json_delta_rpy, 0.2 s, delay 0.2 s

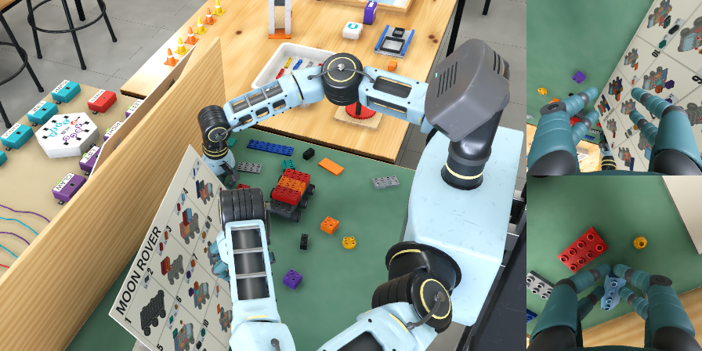R 606 -115 924, 7 -4 -100, 50 86 0, 3, tips 18 -12 129, 19 7 127, -19 13 129, -19 -21 131. L 390 187 1094, 16 -20 -97, 79 61 0, 43, tips 19 30 131, 19 -29 131, -19 -30 131, -19 30 131. Base. Camera 72 757 1973, 30 -64 -71, -92 -40 -3

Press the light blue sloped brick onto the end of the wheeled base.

{"right": {"position": {"x": -0.3, "y": 0.8, "z": 16.3}, "rotation": {"roll": -0.1, "pitch": 0.0, "yaw": 0.2}, "grip": 0.78, "thumb": {"thumb_x": 0.0, "thumb_y": -4.3, "thumb_z": -0.6}, "index": {"index_x": 0.0, "index_y": 3.2, "index_z": -0.6}, "middle": {"middle_x": 0.0, "middle_y": 3.8, "middle_z": -0.8}, "ring": {"ring_x": 0.0, "ring_y": -4.0, "ring_z": -0.6}}, "left": {"position": {"x": 0.0, "y": 0.4, "z": -0.1}}}
